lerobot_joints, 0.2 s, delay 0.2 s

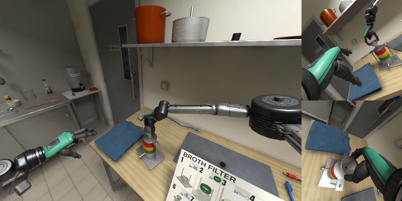R joints 93 34 -107 92 63 -48 53, 555 -60 245, -1 2 -100, 94 33 -1, 63, tips 16 8 124, 23 86 125, 6 85 125, -10 43 56, -22 42 50. L joints -6 21 22 114 88 -65 -57, 449 250 285, 48 -47 -74, -52 53 -67, 96, tips 15 12 123, 24 -105 124, 6 -106 125, -10 -40 66, -21 -39 60. Torso joints 444. Base. Camera 91 -11 683, 88 -11 -46, -12 -99 0
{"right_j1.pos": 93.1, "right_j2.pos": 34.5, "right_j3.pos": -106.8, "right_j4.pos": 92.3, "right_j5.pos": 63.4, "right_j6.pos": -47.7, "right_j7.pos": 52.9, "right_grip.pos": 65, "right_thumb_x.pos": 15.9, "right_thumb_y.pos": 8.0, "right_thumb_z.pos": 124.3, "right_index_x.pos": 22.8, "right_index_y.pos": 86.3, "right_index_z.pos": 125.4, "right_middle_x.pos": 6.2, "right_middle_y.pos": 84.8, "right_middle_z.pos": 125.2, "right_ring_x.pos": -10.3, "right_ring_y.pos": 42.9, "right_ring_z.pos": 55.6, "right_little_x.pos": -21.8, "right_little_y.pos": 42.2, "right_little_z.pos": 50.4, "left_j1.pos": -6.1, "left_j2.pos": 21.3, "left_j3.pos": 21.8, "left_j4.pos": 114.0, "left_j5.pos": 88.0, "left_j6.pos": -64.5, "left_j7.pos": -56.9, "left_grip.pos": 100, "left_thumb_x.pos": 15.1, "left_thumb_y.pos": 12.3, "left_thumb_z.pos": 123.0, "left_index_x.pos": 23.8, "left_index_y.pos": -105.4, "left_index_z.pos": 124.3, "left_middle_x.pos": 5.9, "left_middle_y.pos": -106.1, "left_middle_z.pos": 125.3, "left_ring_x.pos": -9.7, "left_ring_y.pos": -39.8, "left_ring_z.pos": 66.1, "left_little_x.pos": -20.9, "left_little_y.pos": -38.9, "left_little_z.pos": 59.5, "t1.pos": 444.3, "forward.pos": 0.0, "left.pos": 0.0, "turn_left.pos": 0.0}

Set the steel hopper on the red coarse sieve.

{"right_j1.pos": 93.0, "right_j2.pos": 34.7, "right_j3.pos": -106.8, "right_j4.pos": 92.5, "right_j5.pos": 63.1, "right_j6.pos": -47.7, "right_j7.pos": 53.0, "right_grip.pos": 50, "right_thumb_x.pos": 17.5, "right_thumb_y.pos": 45.6, "right_thumb_z.pos": 116.6, "right_index_x.pos": 21.8, "right_index_y.pos": 65.6, "right_index_z.pos": 123.4, "right_middle_x.pos": 5.4, "right_middle_y.pos": 66.2, "right_middle_z.pos": 121.3, "right_ring_x.pos": -10.6, "right_ring_y.pos": 42.4, "right_ring_z.pos": 56.0, "right_little_x.pos": -21.5, "right_little_y.pos": 42.2, "right_little_z.pos": 50.4, "left_j1.pos": -6.3, "left_j2.pos": 21.2, "left_j3.pos": 22.0, "left_j4.pos": 114.2, "left_j5.pos": 88.1, "left_j6.pos": -64.6, "left_j7.pos": -56.9, "left_grip.pos": 100, "left_thumb_x.pos": 15.1, "left_thumb_y.pos": 12.0, "left_thumb_z.pos": 123.1, "left_index_x.pos": 23.1, "left_index_y.pos": -105.6, "left_index_z.pos": 124.3, "left_middle_x.pos": 6.0, "left_middle_y.pos": -106.2, "left_middle_z.pos": 125.3, "left_ring_x.pos": -9.8, "left_ring_y.pos": -39.9, "left_ring_z.pos": 65.8, "left_little_x.pos": -20.6, "left_little_y.pos": -38.9, "left_little_z.pos": 59.5, "t1.pos": 444.3, "forward.pos": 0.0, "left.pos": 0.0, "turn_left.pos": 0.0}
